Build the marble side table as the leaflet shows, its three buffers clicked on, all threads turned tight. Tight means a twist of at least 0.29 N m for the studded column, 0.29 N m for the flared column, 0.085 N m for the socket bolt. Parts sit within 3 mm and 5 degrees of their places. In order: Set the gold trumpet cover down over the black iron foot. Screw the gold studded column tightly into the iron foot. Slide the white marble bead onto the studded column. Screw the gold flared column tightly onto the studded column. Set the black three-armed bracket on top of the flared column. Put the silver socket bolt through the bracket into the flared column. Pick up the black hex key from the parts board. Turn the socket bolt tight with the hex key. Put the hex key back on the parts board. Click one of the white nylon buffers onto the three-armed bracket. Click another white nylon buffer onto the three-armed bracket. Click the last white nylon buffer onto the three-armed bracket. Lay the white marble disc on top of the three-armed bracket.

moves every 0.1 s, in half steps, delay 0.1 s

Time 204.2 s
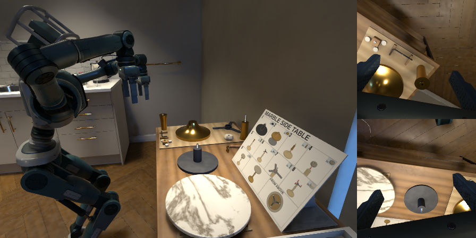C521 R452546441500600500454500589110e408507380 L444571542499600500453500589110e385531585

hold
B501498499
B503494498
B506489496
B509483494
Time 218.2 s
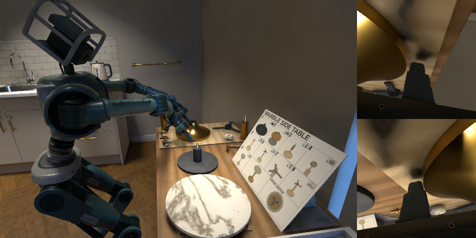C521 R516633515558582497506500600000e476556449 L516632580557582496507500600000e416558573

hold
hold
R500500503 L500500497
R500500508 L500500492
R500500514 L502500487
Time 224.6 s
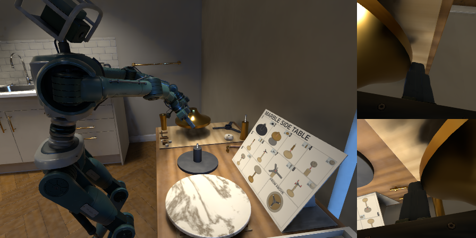C521 R519613517557582491511503599000e470538455 L519612580557582500504497600000e419537571

hold
hold
hold
hold
hold
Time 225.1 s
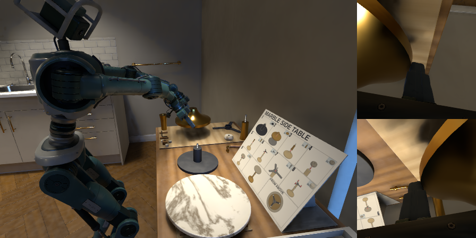C521 R519613517557582491511503599000e470539455 L519612580557582500504497600000e419537571

R490484527 L506490463
R490474530 L506480460
R491460528 L505464459
R488448525 L506452458
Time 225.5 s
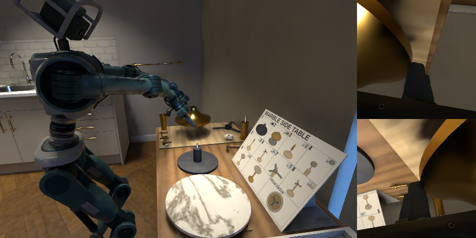C521 R519609517557582491511503599000e471536455 L519608580557582501504497600000e418535572

R484436524 L502440456
R480430519 L496434453e486458514
R469434511 L485436445
R458444499508490500500 L471446436
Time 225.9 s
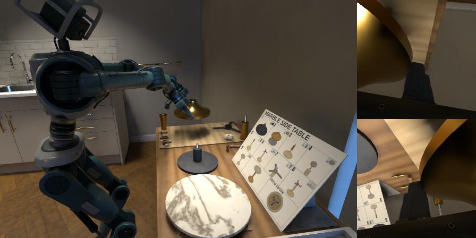C521 R517596516557582491511503599000e476526450 L517595578557582501504497600000e414526576

R445460489507488502500 L453462426493504498500
R435472479507486502500 L439476417493500498500
R428484475507486502500 L431486414490500498500
R428492475507486502500 L428494414490500498500e452482519
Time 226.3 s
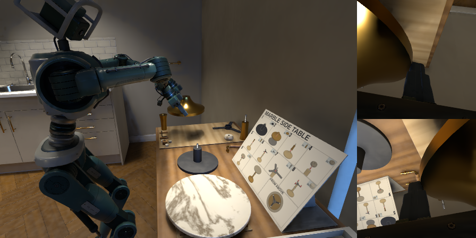C521 R505590507557582494506503600000e482518441 L503589569557582503500496600000e403519581

R437496481507486502500 L433498420493500498500
R446494485508486500500 L445498426493502498500
R459492495508488500500 L463496436490504498500
R470492507507490502500 L477496447
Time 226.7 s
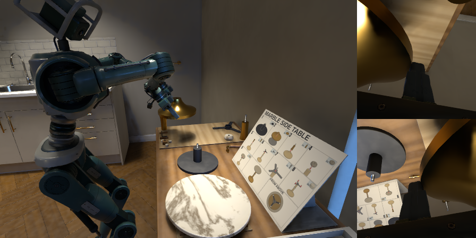C521 R495590499558582496502503600000e484515436 L491589560557582506495496600000e394518584

R483492517 L489498457492506500500
hold
hold
hold
L503496466492508497500
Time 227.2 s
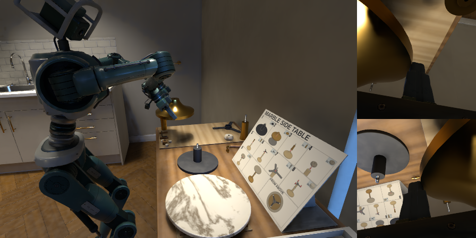C521 R494590498557582496502504600000e484515435 L489590559556582506494497600000e393518584

B500500499
B500501497
B501501495
B501500493
B501500492
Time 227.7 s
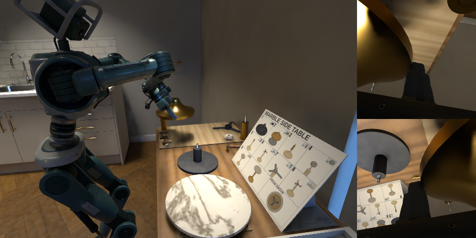C521 R495590497557582495503504600000e484515434 L491590558557582505496497600000e395518585

B501501490
B501501489
B501501488
B502501487
